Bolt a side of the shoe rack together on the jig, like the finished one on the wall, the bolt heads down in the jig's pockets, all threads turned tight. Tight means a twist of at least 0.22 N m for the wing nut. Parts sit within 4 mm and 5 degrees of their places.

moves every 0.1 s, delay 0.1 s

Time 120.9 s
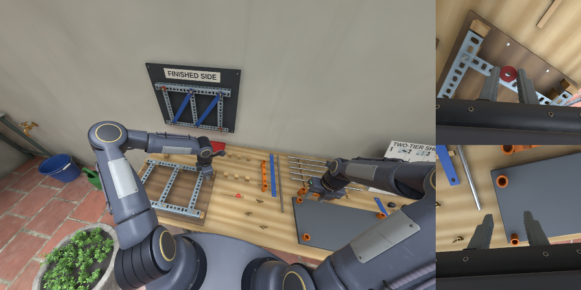C547 R605660316500600500595500470044e587542267 L480668352500600500534500406025e415576325

L440500525500475500500e475497478
L439499526500474501500e478498481
L439500525500474501500e481501484
L438500526500474500500e484503487
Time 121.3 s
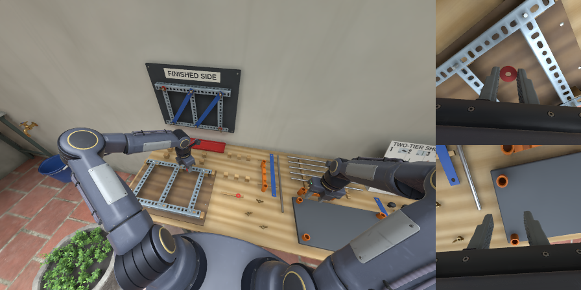C547 R605660316500600500595500470044e587542267 L455668363501600500567499426025e403574316

L441500525501475500500e487505490
L440499525501474501500e489508494
L440500525500474501500e491511498
L440499526500474500500e493514502
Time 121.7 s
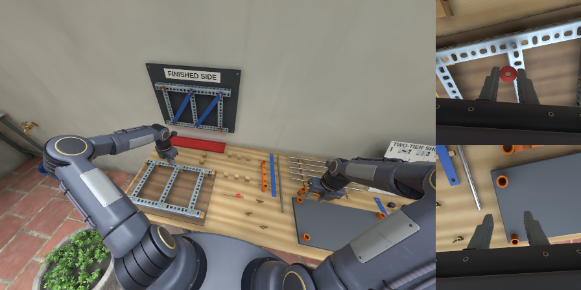C547 R605660316500600500595500470044e587542267 L429668374500600500590500456025e397576311

L443500525500475500500e495516505
L448502521500474501500e497517507
L459506516500476501500
L476511510501483501500
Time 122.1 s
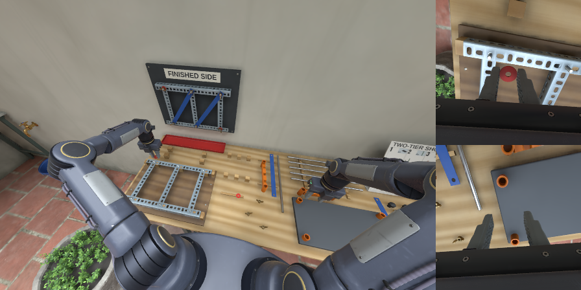C547 R605660316500600500595500470044e587542267 L404669385501600499600499493025e394583312

L491514504501491501500
L499509500
L500502499500499500500
hold
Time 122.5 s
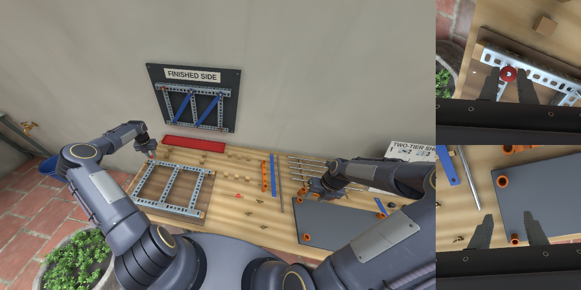C547 R605660316500600500595500470044e587542267 L398674388500600500599500511025e394587314

hold
hold
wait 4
L502507496
L502514493
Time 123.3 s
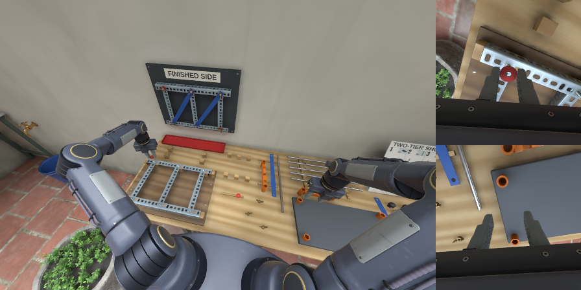C547 R605660316500600500595500470044e587542267 L398674388500600500599500511025e394587315

L501514494
L501509497
L501506499
L501505499
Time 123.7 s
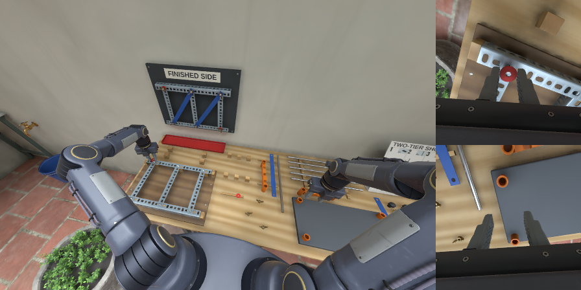C547 R605660316500600500595500470044e587542267 L398679386500600500599500511025e393589314

L500505499
L500506499
L500506499
L501506499
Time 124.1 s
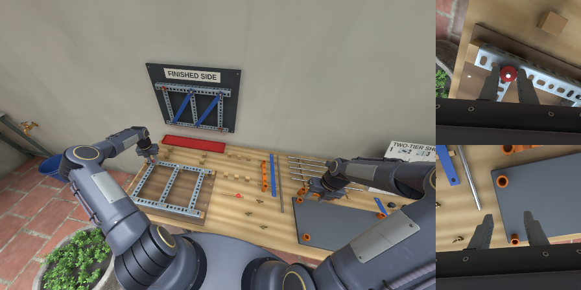C547 R605660316500600500595500470044e587542267 L398682386500600500599500511025e393590315

L501503499
hold
L500499499
hold
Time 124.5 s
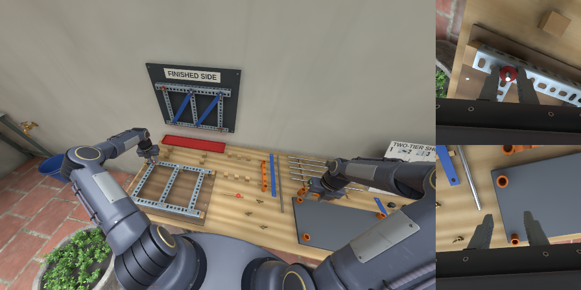C547 R605660316500600500595500470044e587542267 L398684386500600500599500511025e393591316

L500499499500500500515
hold
hold
hold
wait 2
